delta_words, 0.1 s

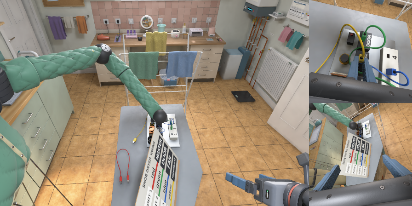R 262 478 259, -32 64 70, 94 31 14, 110. L 33 915 934, -2 77 64, 100 0 2, 12. Base. Camera 1837, 0 63 78, 100 -1 0

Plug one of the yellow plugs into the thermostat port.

R near 1 L down 4 tipaway 0 close 12 B500500500
